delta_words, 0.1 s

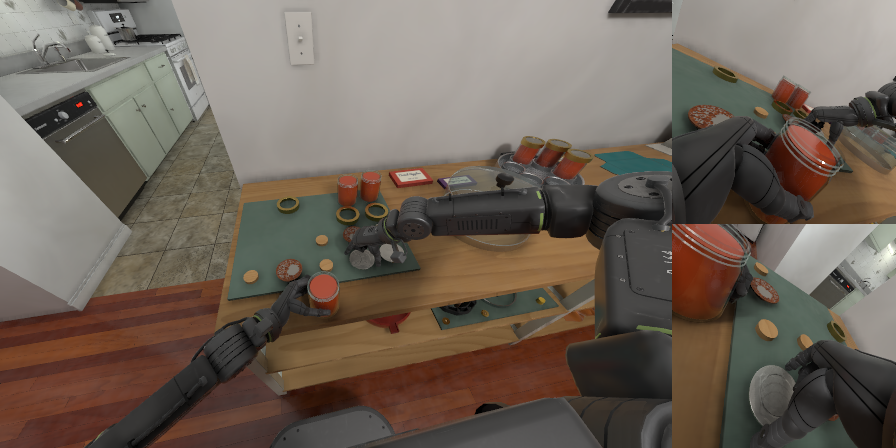R 71 495 365, 0 100 0, -91 0 42, 54, tips 13 -6 104, 13 85 105, 5 37 63, -8 34 56, -18 33 50. L -30 473 244, 94 29 17, 18 0 -98, 66, tips 12 -1 105, 18 -81 107, 3 -78 106, -11 -77 103, -23 -78 90. Base. Head -11 45. Camera 1281, 0 71 71, 100 0 0

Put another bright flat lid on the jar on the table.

R right 0 close 9t500507500i500495500m500500499r499500500l500499500 L right 0 tipaway 0 close 16t502467496i500511501m501513499r500504500l500499500 B500500500
